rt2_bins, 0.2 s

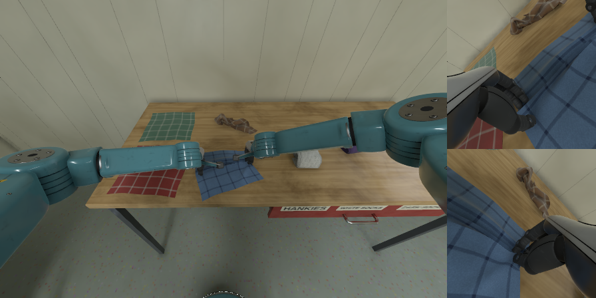R 598 -106 815, 0 0 -100, 100 0 0, 0, tips 15 47 121, 23 57 125, 3 54 124. L 562 89 815, 1 -1 -100, -99 -11 -1, 25, tips 15 -27 124, 21 -68 126, 4 -67 126. Base. Head 0 45. Camera 166 0 1321, 71 0 -71, 0 -100 0

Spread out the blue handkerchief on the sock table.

0 128 128 128 128 128 128 255 128 128 128 128 128 128 128 128 128 128 128 128 128 128 128 255 130 119 125 128 134 126 128 131 127 128 128 128 128 128
